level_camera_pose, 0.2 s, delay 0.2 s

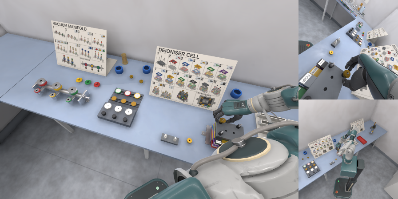R 344 584 288, 1 100 2, -96 0 28, 30, tips 15 24 124, 24 70 126, 7 70 125, -10 41 64, -22 40 58. Base. Head -27 55. Camera 718, 0 82 57, 100 0 0
R586646322501600502404500528030t500500500i500500500m500500500r500500500l500500500 B500500500 E500500

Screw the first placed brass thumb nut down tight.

R586646322501600500416501445030r500500502l500500501
